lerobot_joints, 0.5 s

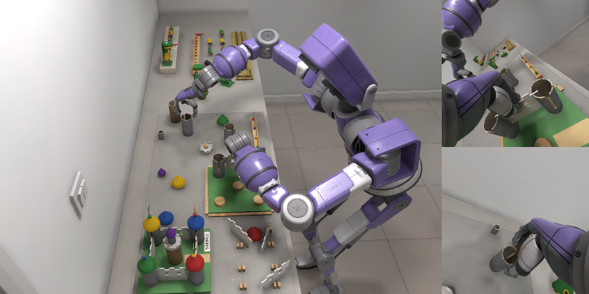R joints 143 64 -122 95 -116 63 -109, 585 -406 963, 0 0 -100, 84 -54 0, 56, tips 15 11 124, 24 82 126, 6 82 125, -10 40 66. L joints 102 19 -73 97 93 -65 -30, 438 -109 947, 1 -8 -100, 19 98 -8, 0, tips 16 -40 125, 25 -52 126, 7 -53 126, -10 -43 56. Torso joints 396. Base. Camera 715 859 1976, -15 -70 -69, -97 23 -2
{"right_j1.pos": 142.6, "right_j2.pos": 64.4, "right_j3.pos": -121.6, "right_j4.pos": 94.8, "right_j5.pos": -116.4, "right_j6.pos": 63.4, "right_j7.pos": -108.6, "right_grip.pos": 58, "right_thumb_x.pos": 15.0, "right_thumb_y.pos": 11.2, "right_thumb_z.pos": 124.3, "right_index_x.pos": 23.7, "right_index_y.pos": 81.9, "right_index_z.pos": 125.6, "right_middle_x.pos": 6.4, "right_middle_y.pos": 82.2, "right_middle_z.pos": 125.3, "right_ring_x.pos": -10.0, "right_ring_y.pos": 40.3, "right_ring_z.pos": 65.9, "left_j1.pos": 102.0, "left_j2.pos": 19.4, "left_j3.pos": -73.1, "left_j4.pos": 97.3, "left_j5.pos": 93.4, "left_j6.pos": -65.2, "left_j7.pos": -29.5, "left_grip.pos": 0, "left_thumb_x.pos": 15.8, "left_thumb_y.pos": -39.7, "left_thumb_z.pos": 124.6, "left_index_x.pos": 24.8, "left_index_y.pos": -52.0, "left_index_z.pos": 126.1, "left_middle_x.pos": 6.6, "left_middle_y.pos": -52.5, "left_middle_z.pos": 126.1, "left_ring_x.pos": -10.1, "left_ring_y.pos": -43.2, "left_ring_z.pos": 56.4, "t1.pos": 395.9, "forward.pos": 0.0, "left.pos": 0.0, "turn_left.pos": 0.0}

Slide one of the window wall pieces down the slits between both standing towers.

{"right_j1.pos": 142.5, "right_j2.pos": 64.3, "right_j3.pos": -121.6, "right_j4.pos": 94.7, "right_j5.pos": -116.4, "right_j6.pos": 63.4, "right_j7.pos": -108.6, "right_grip.pos": 58, "right_thumb_x.pos": 15.1, "right_thumb_y.pos": 10.7, "right_thumb_z.pos": 124.3, "right_index_x.pos": 23.7, "right_index_y.pos": 82.1, "right_index_z.pos": 125.6, "right_middle_x.pos": 6.4, "right_middle_y.pos": 82.3, "right_middle_z.pos": 125.3, "right_ring_x.pos": -10.0, "right_ring_y.pos": 39.9, "right_ring_z.pos": 65.0, "left_j1.pos": 99.8, "left_j2.pos": 19.0, "left_j3.pos": -73.9, "left_j4.pos": 95.4, "left_j5.pos": 91.9, "left_j6.pos": -63.8, "left_j7.pos": -31.5, "left_grip.pos": 0, "left_thumb_x.pos": 17.7, "left_thumb_y.pos": -56.8, "left_thumb_z.pos": 118.3, "left_index_x.pos": 21.7, "left_index_y.pos": -42.1, "left_index_z.pos": 122.1, "left_middle_x.pos": 5.7, "left_middle_y.pos": -43.3, "left_middle_z.pos": 121.7, "left_ring_x.pos": -10.0, "left_ring_y.pos": -43.0, "left_ring_z.pos": 56.6, "t1.pos": 395.9, "forward.pos": -0.2, "left.pos": 0.2, "turn_left.pos": 0.0}
